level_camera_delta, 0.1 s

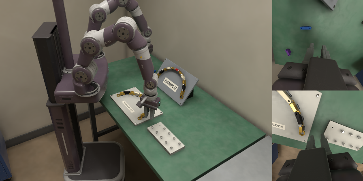R 75 833 927, 0 100 0, 88 0 -47, 22. L 68 798 1459, 0 100 0, -77 0 -64, 26. Base. Camera 1753, 0 59 81, 100 -1 0

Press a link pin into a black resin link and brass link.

R512515462499500500500 L500500500
